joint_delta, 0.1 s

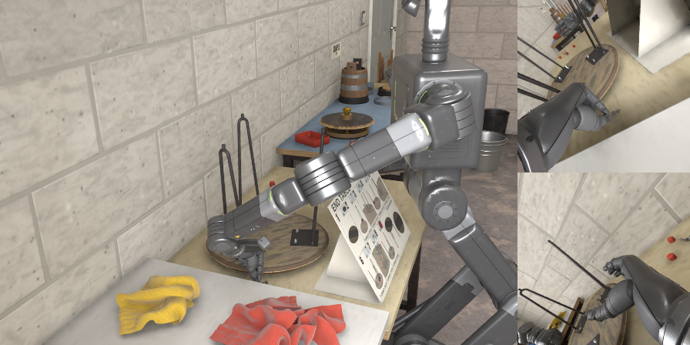R joints -38 8 24 107 138 -39 -31, 294 -306 155, 64 77 4, 77 -64 5, 87, tips 15 -4 124, 21 98 125, 4 98 125, -13 98 121, -28 99 105. L joints 74 25 -117 50 146 -66 -109, 464 161 36, -10 -2 -99, 38 92 -6, 0, tips 15 -41 125, 16 -55 126, 6 -44 68, -10 -41 60, -21 -41 55. Torso joints 331. Base. Camera 381 1360 818, 5 -93 -37, -100 -4 -4

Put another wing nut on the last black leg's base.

R500500500500500500500501t500499500i500500500m500500500r500500500l500501500 L533571561598427480567500t501494498i501506498m500500500r500500500l501501501 B500500500
